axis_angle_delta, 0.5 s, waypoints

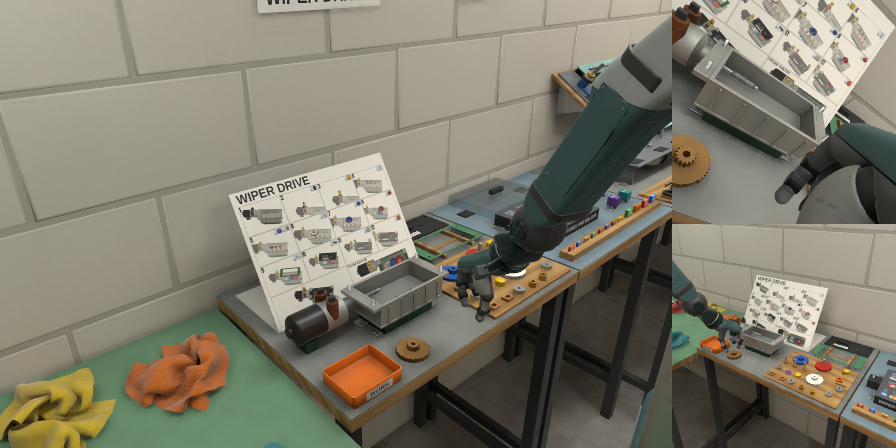R 348 485 954, -1 1 -100, 55 83 1, 19, tips 15 23 124, 15 71 126, 6 43 74. Base. Camera -385 202 1472, 71 57 -41, 61 -79 -4

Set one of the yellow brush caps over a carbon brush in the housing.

position: 3.7 -7.2 -1.7; rotation: -0.09 -0.05 -0.99 6.4; gripper: 1.9; thumb: 0.0 0.0 0.0; index: 0.0 0.0 0.0; middle: 0.0 0.0 0.0
base: 0.0 0.0 0.0
